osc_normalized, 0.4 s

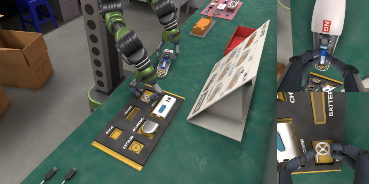R 425 -532 12, 0 0 -100, -100 8 0, 34, tips 0 -25 129, 12 26 131, -12 26 131. L 413 -274 41, -8 -30 -95, 98 15 -12, 14, tips 0 16 145, 12 -15 147, -12 -15 146. Base. Camera 676 -1121 603, -33 68 -66, 90 43 0

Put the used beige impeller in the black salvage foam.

[-0.004, 0.012, 0.154, 0.000, 0.000, 0.000, 0.41, 0.000, -0.011, 0.000, 0.000, -0.003, -0.006, 0.000, 0.000, 0.000, 0.000, 0.000, 0.000, 0.000, 0.000, 0.000, 0.78, 0.000, 0.000, 0.000, 0.000, -0.003, -0.007, 0.000, 0.000, 0.000, 0.000, 0.000, 0.000]
